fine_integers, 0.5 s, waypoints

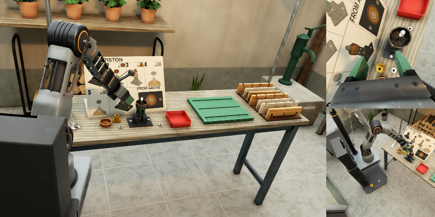R 530 -198 137, 44 -49 -76, -75 -66 0, 69. Base. Camera -586 -261 778, 85 -10 -52, -4 -99 12
53006,-19808,13660,24656,-11106,9220,6916,0,0,0

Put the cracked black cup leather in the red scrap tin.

52969,-27738,15300,24027,-11921,8958,7183,0,0,-1
